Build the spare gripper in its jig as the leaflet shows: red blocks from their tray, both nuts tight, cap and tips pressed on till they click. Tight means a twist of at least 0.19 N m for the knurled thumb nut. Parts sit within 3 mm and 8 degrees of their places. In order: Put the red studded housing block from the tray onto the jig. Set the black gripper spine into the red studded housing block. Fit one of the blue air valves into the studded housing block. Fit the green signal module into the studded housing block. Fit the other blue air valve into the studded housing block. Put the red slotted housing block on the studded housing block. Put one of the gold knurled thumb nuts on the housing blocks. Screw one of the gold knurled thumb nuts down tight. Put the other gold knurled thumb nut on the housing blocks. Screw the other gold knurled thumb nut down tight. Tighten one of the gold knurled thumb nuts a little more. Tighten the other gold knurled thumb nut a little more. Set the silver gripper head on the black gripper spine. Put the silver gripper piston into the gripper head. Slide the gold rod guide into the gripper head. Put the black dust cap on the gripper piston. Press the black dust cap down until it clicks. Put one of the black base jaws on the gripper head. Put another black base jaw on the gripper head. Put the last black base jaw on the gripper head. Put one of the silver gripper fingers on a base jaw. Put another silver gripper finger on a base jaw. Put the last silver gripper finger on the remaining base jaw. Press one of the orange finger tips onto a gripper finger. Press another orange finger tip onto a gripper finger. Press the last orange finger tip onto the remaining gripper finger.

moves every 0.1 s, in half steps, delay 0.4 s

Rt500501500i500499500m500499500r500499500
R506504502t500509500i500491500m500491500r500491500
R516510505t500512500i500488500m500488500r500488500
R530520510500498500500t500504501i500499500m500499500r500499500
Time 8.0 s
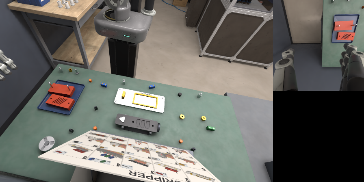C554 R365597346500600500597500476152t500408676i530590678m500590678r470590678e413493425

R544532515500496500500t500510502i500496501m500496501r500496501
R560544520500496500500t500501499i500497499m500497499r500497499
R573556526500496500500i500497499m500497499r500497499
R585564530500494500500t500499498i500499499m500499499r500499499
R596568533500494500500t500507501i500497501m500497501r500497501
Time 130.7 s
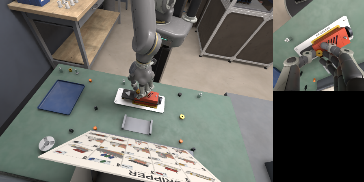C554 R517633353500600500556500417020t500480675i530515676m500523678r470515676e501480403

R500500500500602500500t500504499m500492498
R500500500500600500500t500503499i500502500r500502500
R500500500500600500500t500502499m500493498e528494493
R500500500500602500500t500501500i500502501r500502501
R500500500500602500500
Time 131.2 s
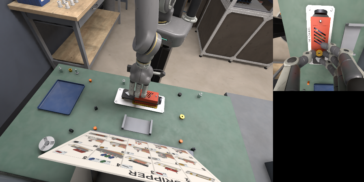C554 R518633353500600500453500412020t500480675i530516677m500523679r470515677e511477400

R501500498499600502500t500503499m500492498
R501500498499602502500m500493498
R500500500500602500500i500499500r500499500
R500500500500600500500e524500491
R498500499500600500500
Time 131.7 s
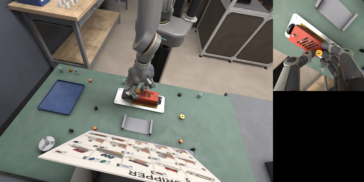C554 R518633353500600500402500480021t500478676i530518678m500523679r470518678e520476398

R498500499500602500500t500503499
R498500499502596501500m500494498
R498500499502584501500t500503499i500501500r500501500
R500500500500560500500
R500500500500528500500t500502499
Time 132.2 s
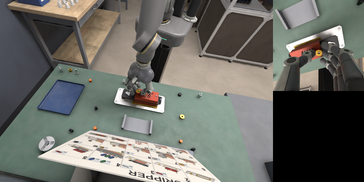C554 R518633353500600500429500570021t500478676i530517678m500522679r470517677e528476396

hold
Rt500503499i500499500m500493498
Rt500505499r500499500
Rt500502500m500496499
R500498500t500499500i500501500m500501500r500501500
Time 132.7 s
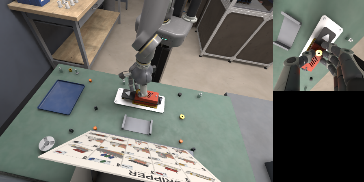C554 R517633353500600500467500594021t500478676i530518678m500523679r470518678e532476394

Rt500498500i500502500m500502500r500502500
Rt500497500i500504500m500503500r500504500
R500496500t500496500i500505500m500504500r500505500
R500488500t500492500i500510500m500507500r500510500
R501476498500498500500i500509500m500505499
R502468497499496502500r500507500
R507466490500488500500t500497500
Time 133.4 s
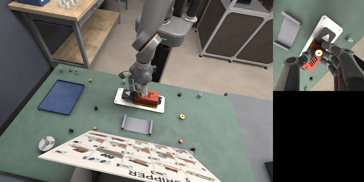C554 R517633353500600500467500594026t500476676i530519678m500525679r470520678e532476395

R515468481500476500500m500499500
R523476470500464500500m500499500
R535486461500450500500
R542500454500438500500e496512479
R551516449500426500500e495522464
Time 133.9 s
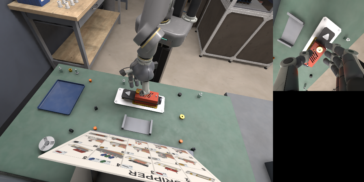C554 R519626351500600500460500592038t500469676i530529678m500530678r470529678e535472401

R558528446500418500500e498530453
R564532448500414500500e499532452
R568532456500412500500e501532453
R569534465500414500500
R572534472498414499500
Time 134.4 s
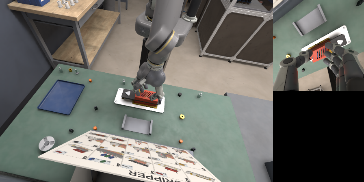C554 R532626337499600500412499548038t500468676i530529678m500530678r470530678e535476394

R575534477498414499500
R578534486498414499500
R579534495500414500500
R578530499500416500500
R576528502498424499500
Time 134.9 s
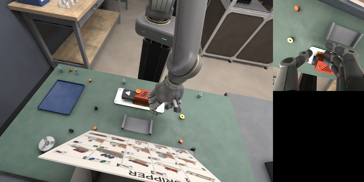C554 R549635328499600500403499474038t500468676i530529678m500530678r470530678e536485381

R566526505498434499500
R552520507500446500500e507522480
R540514507501460498500e504518485
R526510505501474498500e506510492
R518506503498486499500e505506494
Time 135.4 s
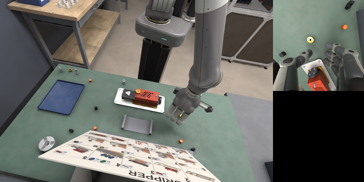C554 R570644327499600500450499413038t500468676i530529678m500530678r470530678e542493373

Re501502498
R499500502500500500500
hold
hold
hold
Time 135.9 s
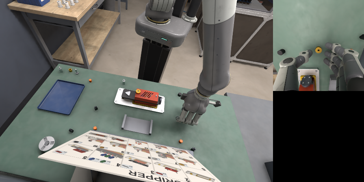C554 R579647328500600499477499403038t500468676i530529678m500530678r470530678e544496371

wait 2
R500500500500492500500
R500500500500482500500
R498500499500472500500
R498500499500462500500
R500498500500448500500
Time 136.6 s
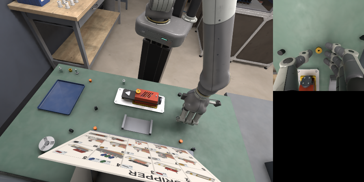C554 R579647328500600500479500402038t500468676i530529678m500530678r470530678e543496371

R500498500500436500500
R500498500500426500500
R498500499500420500500
R498500499501424498500
R498500499501432498500
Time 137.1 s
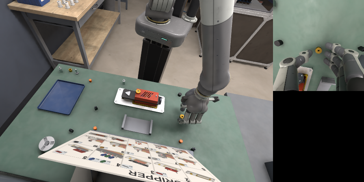C554 R579647328500600499522499402038t500468676i530529678m500530678r470530678e539497370

R498498499500444500500
R500500500500456500500
R502500501500468500500
R500500500500480500500
R500504500500490500500
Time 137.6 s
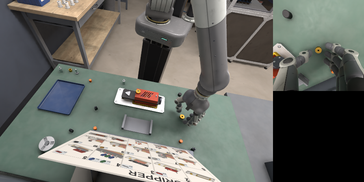C554 R578646328500600500578499437038t500468676i530529678m500530678r470530678e532500368

R500512500
R500520500e501516488
R500524500e502518487
R499522502e503514490
R499514502e505510494
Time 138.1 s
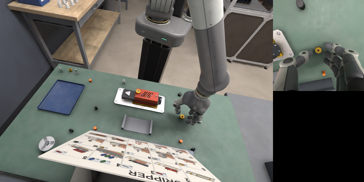C554 R579648328500600500588500452038t500468676i530529678m500530678r470530678e531501367

Re502504497
R500502500
hold
Ri500501500
Rt500504500i500497500m500496500r500497500
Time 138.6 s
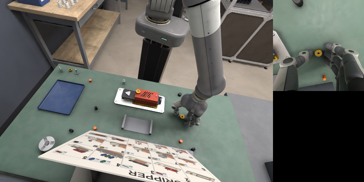C554 R579652328500600500588500452038t500468676i530529678m500530678r470530678e532504365

Rt500510500i500490500m500489500r500489500
Rt500504499i500499500m500499500r500499500
Rt500509498i500497500m500496499r500497500
Rt500513496i500494499m500494498r500495499
Rt500514496i500492498m500492498r500492498
R499498502
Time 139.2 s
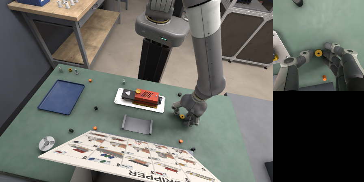C554 R578652328500600500588500452027t500474676i530525678m500524678r470524678e532504365

R499492502500498500500i500496499m500491498r500496499
R496486502500496500500m500489497
R488478506500490500500i500498500m500487497r500498500
R476470512500482500500
R464464518500472500500i500499500m500487496
